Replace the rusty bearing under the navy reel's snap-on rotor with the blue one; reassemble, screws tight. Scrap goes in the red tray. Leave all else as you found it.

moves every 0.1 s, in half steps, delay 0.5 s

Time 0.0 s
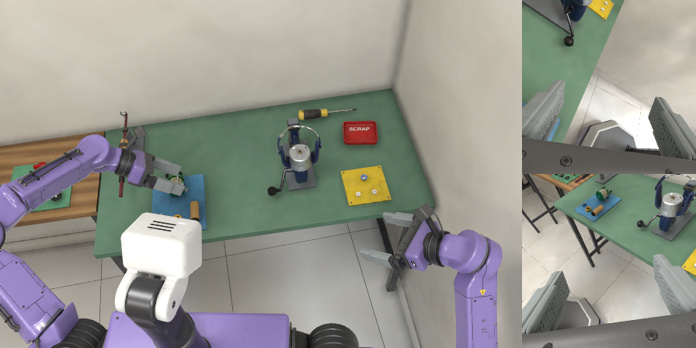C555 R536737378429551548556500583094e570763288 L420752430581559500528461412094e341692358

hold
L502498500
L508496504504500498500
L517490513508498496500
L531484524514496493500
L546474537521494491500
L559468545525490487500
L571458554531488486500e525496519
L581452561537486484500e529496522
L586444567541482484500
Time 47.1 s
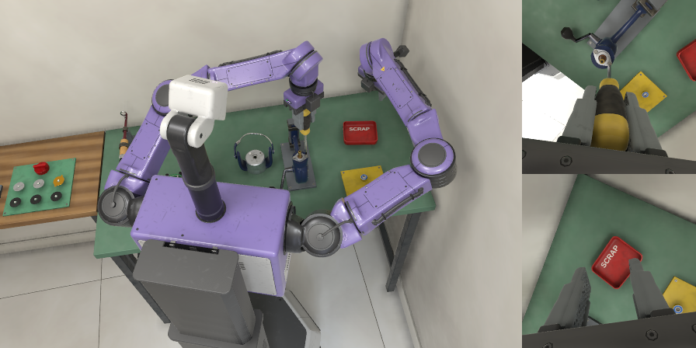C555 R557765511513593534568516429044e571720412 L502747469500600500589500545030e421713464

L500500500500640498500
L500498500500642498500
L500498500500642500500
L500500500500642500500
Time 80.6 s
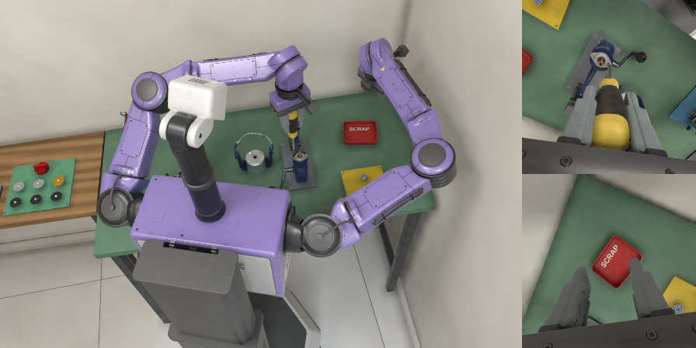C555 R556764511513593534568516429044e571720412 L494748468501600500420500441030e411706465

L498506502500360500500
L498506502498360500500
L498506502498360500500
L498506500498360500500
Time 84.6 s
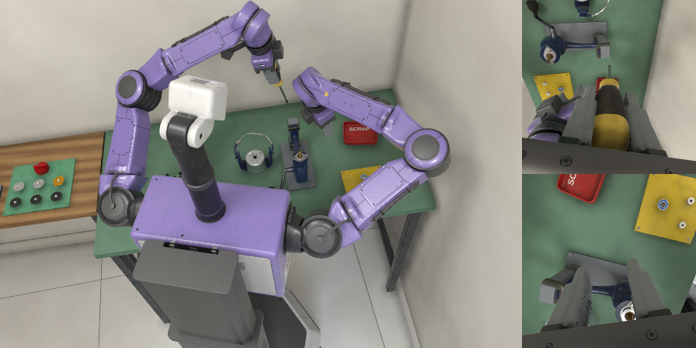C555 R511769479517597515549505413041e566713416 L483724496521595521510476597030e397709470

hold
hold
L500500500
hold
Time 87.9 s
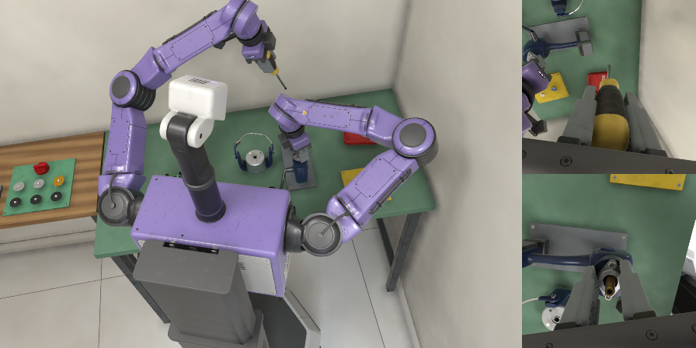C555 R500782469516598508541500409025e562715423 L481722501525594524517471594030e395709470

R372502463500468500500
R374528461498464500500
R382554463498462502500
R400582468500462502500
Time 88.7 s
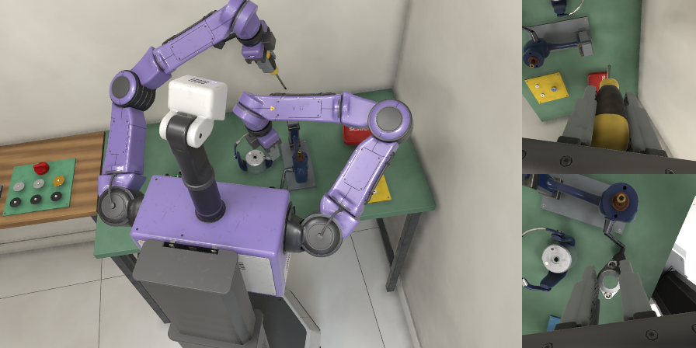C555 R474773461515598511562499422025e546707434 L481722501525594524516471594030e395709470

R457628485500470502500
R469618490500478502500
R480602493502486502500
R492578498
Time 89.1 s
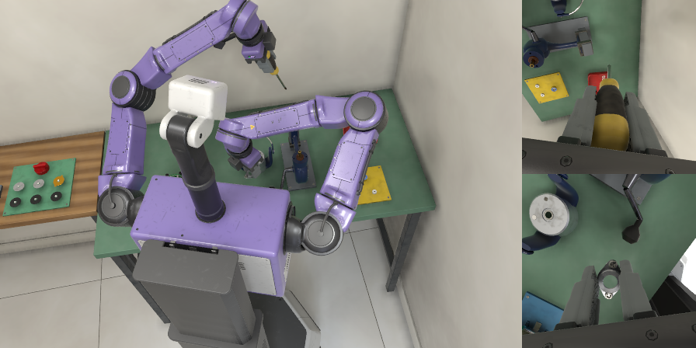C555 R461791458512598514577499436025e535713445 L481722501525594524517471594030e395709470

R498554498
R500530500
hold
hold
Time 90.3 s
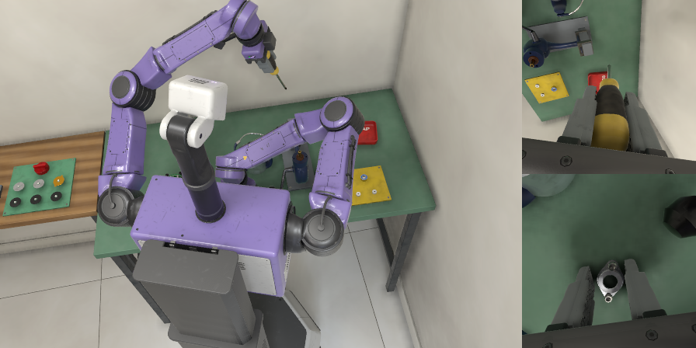C555 R455818456509598516586500448035e525727453 L481722501525594524517471594030e395709470

R535370512504480498500
R543366515504474498500
R549368517504472496500
R559374519506470498500
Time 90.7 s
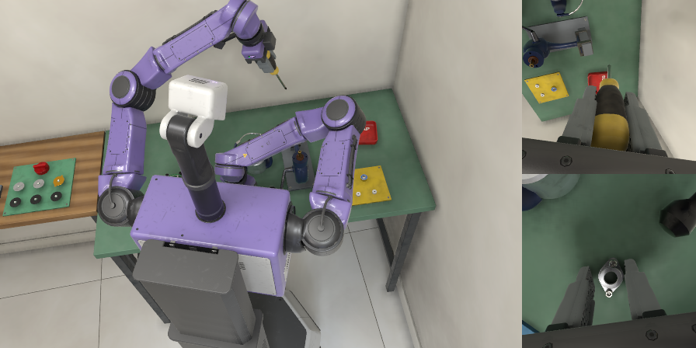C555 R455810456509598516586501449035e527723451 L481722501525594524516471594030e395709470

R575388524506470498500
R592404531506470498500
R612432537506470496500
R624460541506470496500
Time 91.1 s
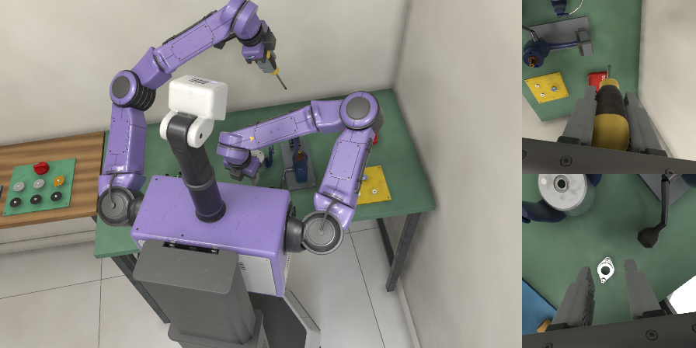C555 R461789458507598519592501461035e538712442 L481722501525594524517471594030e394709470

R626492541506472496500
R620518539504474496500
R590548529502482498500
R555572517502490498500
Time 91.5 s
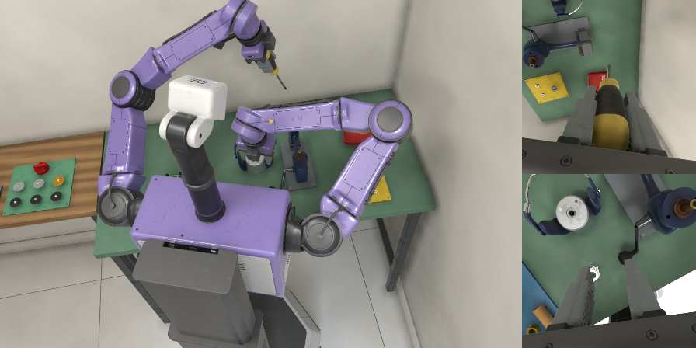C555 R475772463504597524597502478035e554708428 L481722501525594524516471594030e394709470

R524578507
R506564502
R502540500
hold
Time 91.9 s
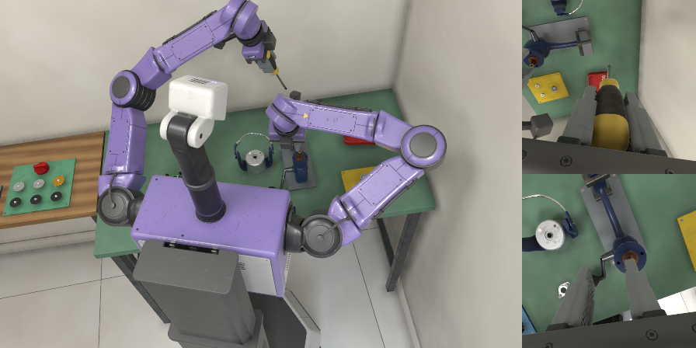C555 R495772469501596527600501493035e568715414 L481722501525594524517471594030e394709470

hold
R500506498498500500497
hold
R500506498498500500475
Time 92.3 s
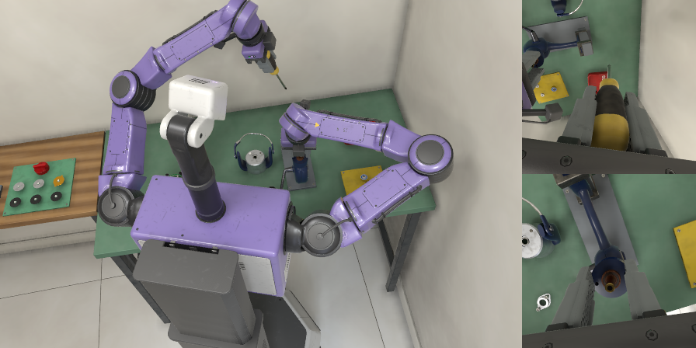C555 R498784470501596527600501494035e570719414 L481722501525594524516471594030e395709470

hold
hold
hold
hold
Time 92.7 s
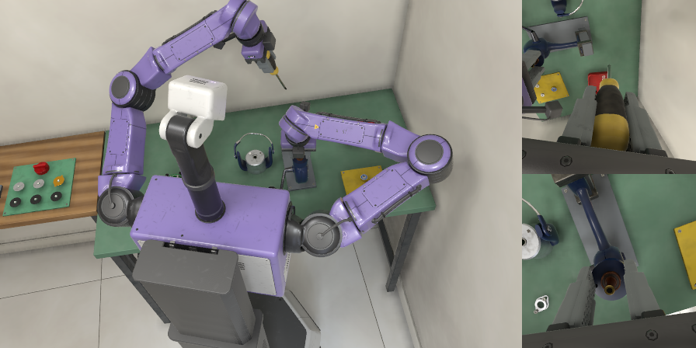C555 R498784470501596528600500494032e570719414 L481722501525594524517471594030e395709470

hold
R498498500
R498488500
R498480500
R498472500
R498470500
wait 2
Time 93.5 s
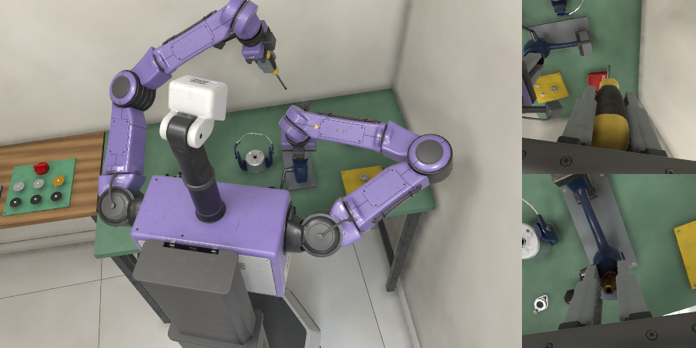C555 R498784470502596527600500494020e570719414 L481722501525594524517471594030e395709470

hold
hold
R498492498
R498498498502500500510
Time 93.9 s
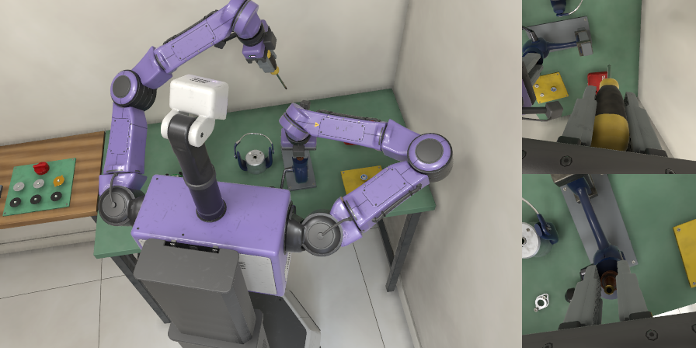C555 R498782470501597526600500494020e569719414 L481722501525594524517471594030e395709470

R498500498502500500508
hold
hold
R502504500
R502506498
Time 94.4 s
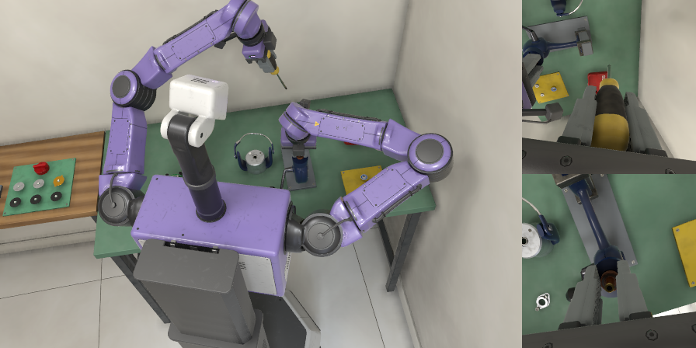C555 R498782470501596527600500494020e569718414 L481722501525594524517471594030e395709470

R500510498
R498510498500500500497
hold
hold
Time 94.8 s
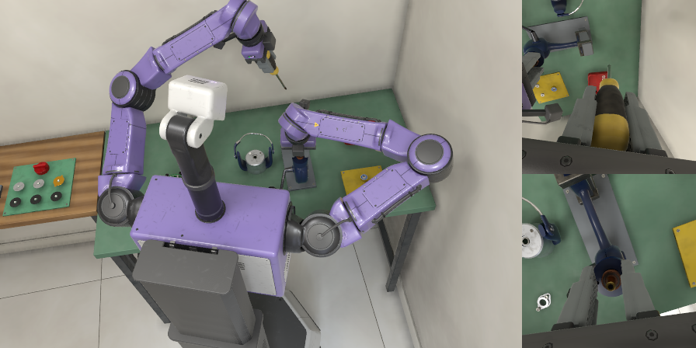C555 R498782470501596527600500494028e570719414 L481722501525594524517471594030e394709470

hold
R500500498500500500484
hold
hold
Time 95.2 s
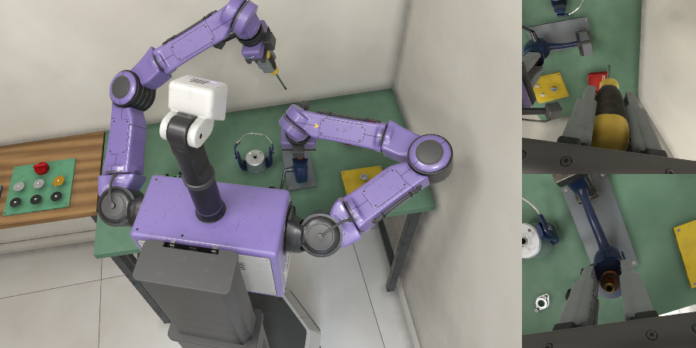C555 R498783470501596527600500494025e570719414 L481722501525594524516471594030e395709470

hold
hold
hold
hold
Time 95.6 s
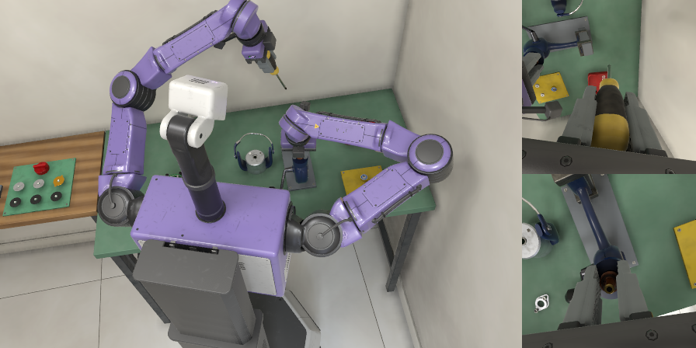C555 R498783470501596527600500494020e570719414 L481722501525594524517471594030e395709470

hold
R500492500
R500484500
R500474500
R500466500
R500458500
R498456500
R498456500
R498454500
R500446500
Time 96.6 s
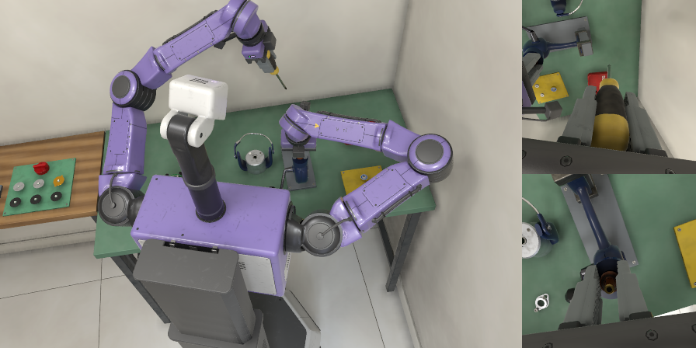C555 R498783470501597526600500494020e570719414 L481722501525594524516471594030e395709470

R506438504
R529462522502504500500
R555502545502510500500
R580536569502514500500
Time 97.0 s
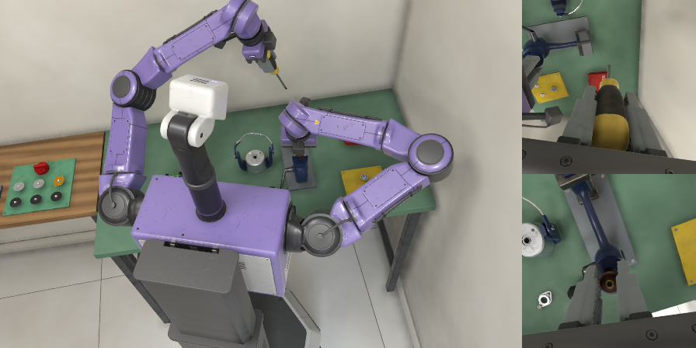C555 R498779470501596526600500494020e569717413 L481722501525594524517471594030e395709470

R592554577504514498500
R594562578504514498500
R592564575506516496500
R592564575504516498500
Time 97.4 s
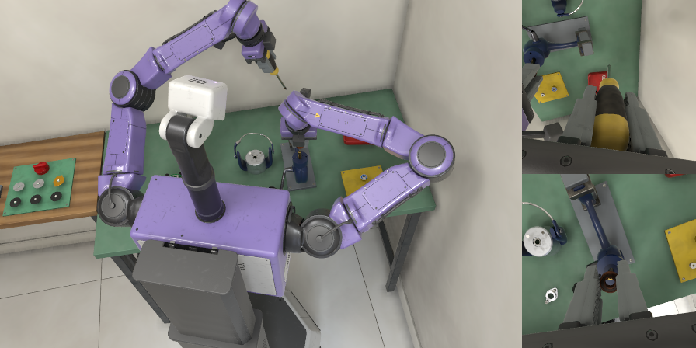C555 R500770472501596528600500493020e570716410 L480722500525594525517471594030e394709470

R592564577504516498500
R594564578504516498500
R594564578506516498500
R592564577506514498500
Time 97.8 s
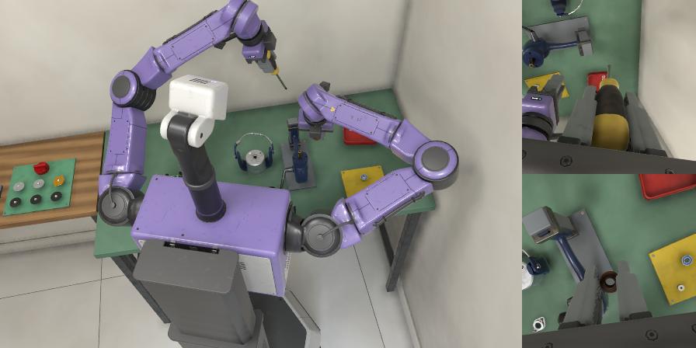C555 R515779485504596529599501485020e573722410 L481722501525594524517471594030e394709470

R590562575506514498500
R584558571506514498500
R573550562504512498500
R548534541504508498500
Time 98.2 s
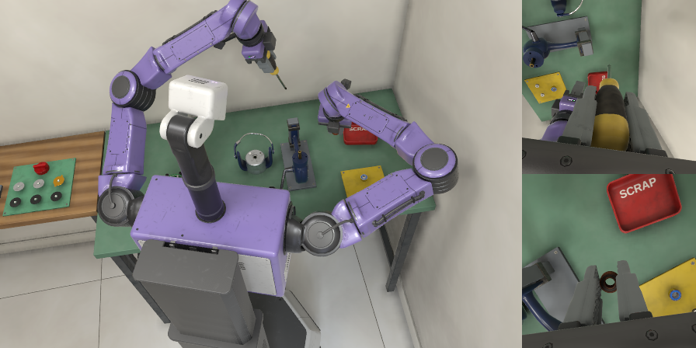C555 R530789498507595530597500476020e573726412 L481722501525594524516471594030e394709470

R523516521
hold
hold
hold
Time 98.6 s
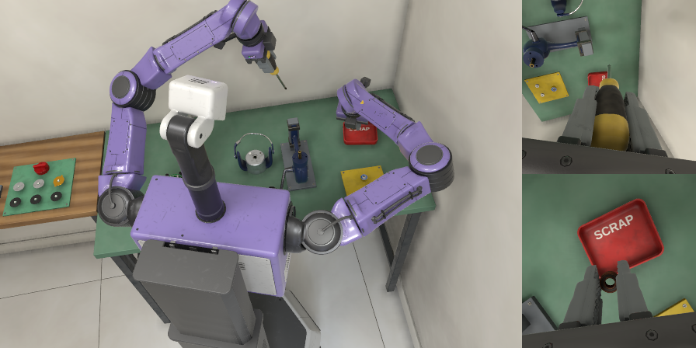C555 R545800510510594532595500468020e572730417 L481722501525594524516471594030e395709470

hold
R498522502
R496544504
R496564504
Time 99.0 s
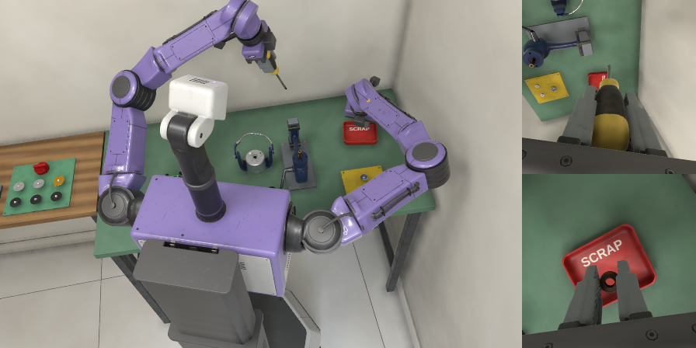C555 R550803514512594533594500466020e571731419 L481722501525594524517471594030e395709470

R498564502
R500554500
R500538498
R500520500
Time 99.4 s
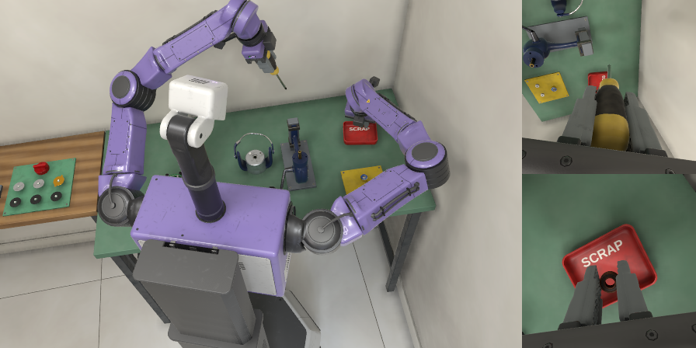C555 R549805514512594533594500466020e571732420 L481722501525594524517471594030e395709470

hold
R500502500
hold
hold
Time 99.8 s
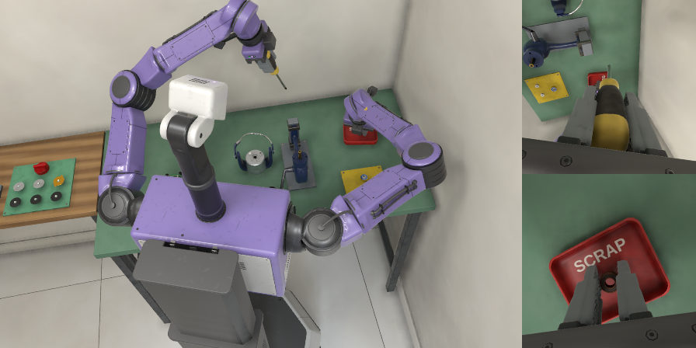C555 R549815514512594533594500466020e570736422 L481722501525594524517471594030e395709470

R500500500500498500511
hold
hold
hold
R500484498
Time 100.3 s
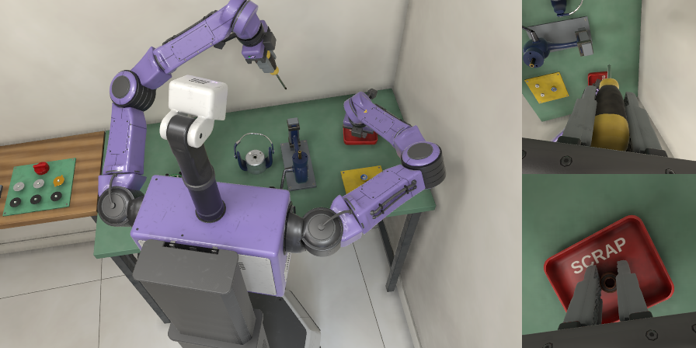C555 R549816514512594533594500466020e570736422 L481722501525594524517471594030e395709470

R500456498
R499432480498502500500
R497426446496504502500
R495440410494506502500
R495460384492508504500
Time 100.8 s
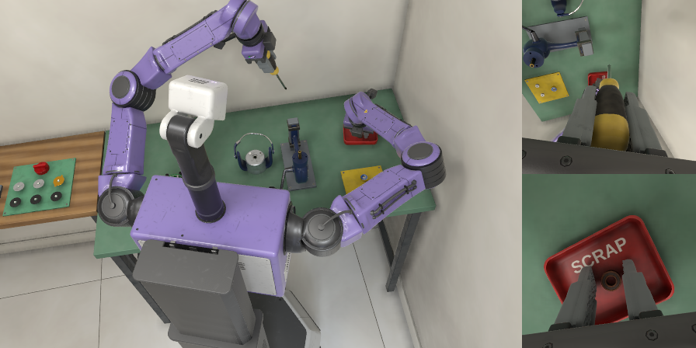C555 R549816514511594533594500467031e570736422 L481722501525594524517471594030e395709470

R495476372492508504503
R494486367490508503500
R494492365490508503503
R494496367490508503500
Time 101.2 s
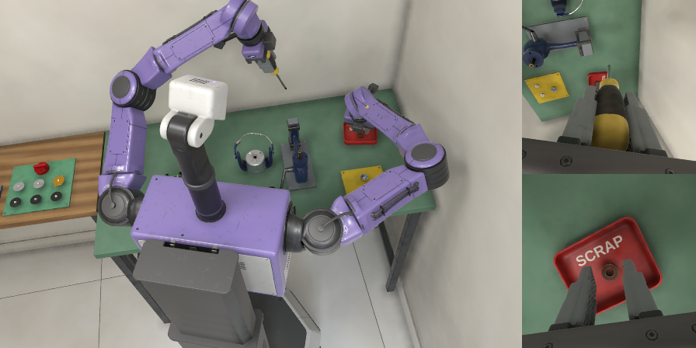C555 R549806510512594532594500466031e573732415 L481722501525594524516471594030e395709470

R493500377490508503500
R494502397492506504500
R496502428
R498502460
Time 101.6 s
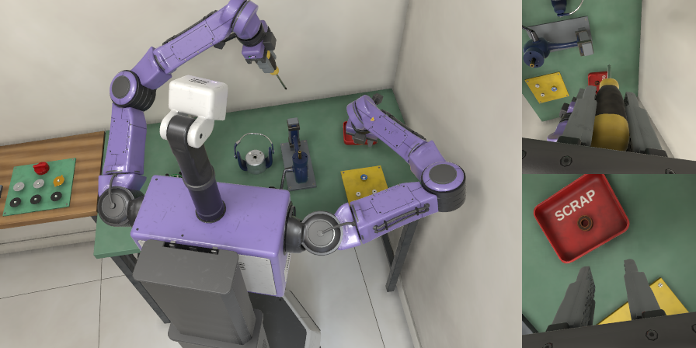C555 R548802489511595528592500461036e579734397 L481722501525594524517471594030e395709470

hold
hold
R500500498498500500500
hold
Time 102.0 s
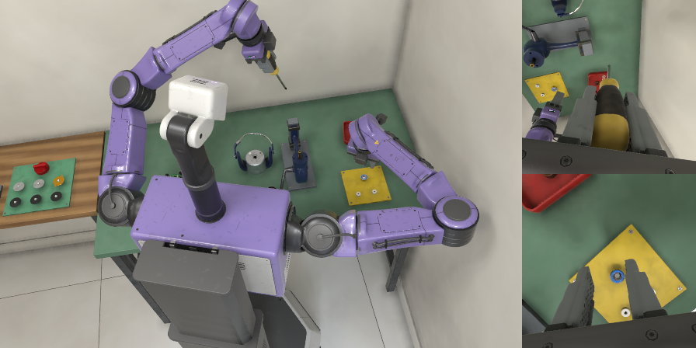C555 R547801470510597523591501458036e581743382 L481722501525594524517471594030e395709470

hold
R501518512
R505538522500500500497
R505556524
